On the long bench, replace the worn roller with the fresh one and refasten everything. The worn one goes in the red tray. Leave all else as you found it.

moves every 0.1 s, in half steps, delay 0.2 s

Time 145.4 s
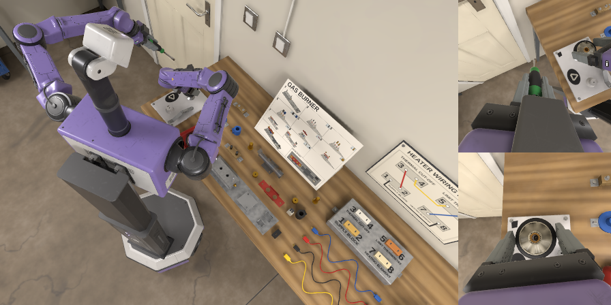C563 R472795481538581544575500434082e507706414 L429762515554582520513516402025e336702452

hold
hold
hold
hold
hold
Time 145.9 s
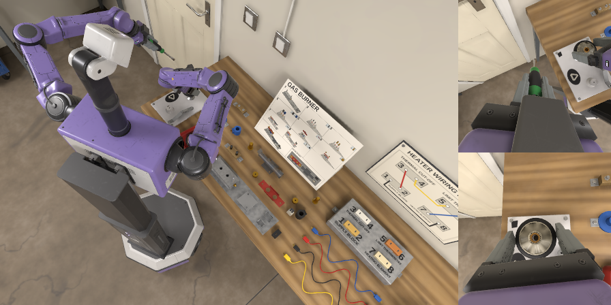C563 R472795481538582543575500434082e508706414 L430762515554582520513516402025e336702452

R500502500
hold
R500502498
hold
R501502496
hold
R504502497
hold
R504502501
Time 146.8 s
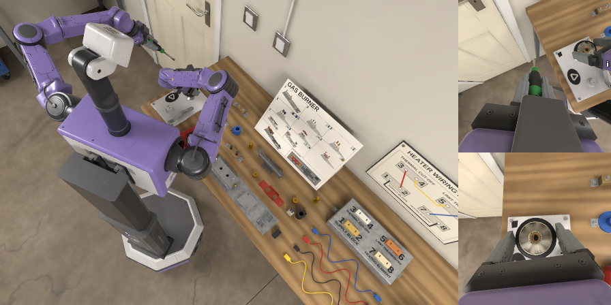C563 R472795481538582543575500434082e508706413 L429762515554582520513516402025e336702452

hold
R503502504
hold
hold
hold
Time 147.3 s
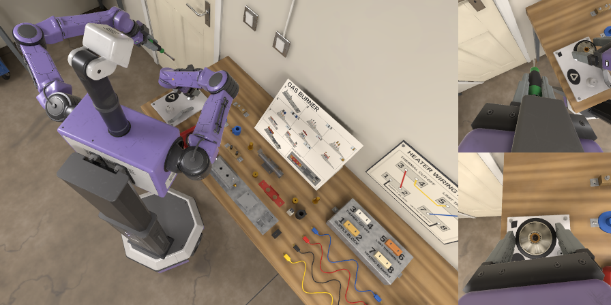C563 R472795481538582543575500434082e508707414 L430762515554582520513516402025e336702452

R500500500
hold
R500504498
R500510498
R500514498
R500512500
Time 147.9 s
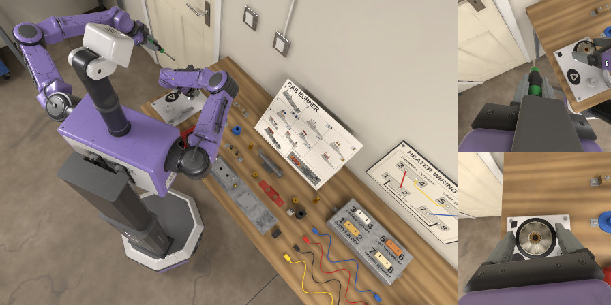C563 R472796481538582543575500434082e508707414 L430762515554582520513516402025e336702452

R500512500
R500512500
R500512500
R500512500
